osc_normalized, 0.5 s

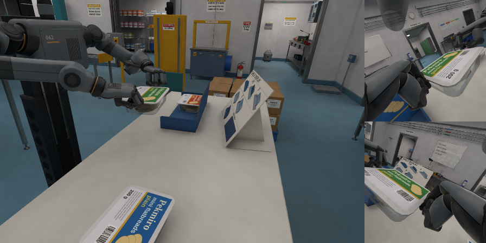R 648 -158 203, 19 43 -88, 80 45 39, 0, tips 24 44 81, 23 47 124, 6 44 75, -13 41 67. L 600 61 206, 36 -35 -86, -86 22 -45, 0, tips 24 -43 81, 24 -47 124, 6 -44 75, -13 -40 67. Base. Camera 1087 -730 476, -37 83 -42, 91 42 3

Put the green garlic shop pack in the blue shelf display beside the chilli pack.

[-0.191, 0.539, -0.151, -0.003, -0.006, -0.027, 1.00, 0.000, 0.000, 0.000, 0.000, 0.000, 0.000, 0.000, 0.000, 0.000, 0.000, 0.000, 0.000, -0.167, 0.541, -0.157, -0.002, 0.005, -0.031, 1.00, 0.000, 0.000, 0.000, 0.000, 0.000, 0.000, 0.000, 0.000, 0.000, 0.000, 0.000, 0.000, 0.000, 0.000, 0.000]
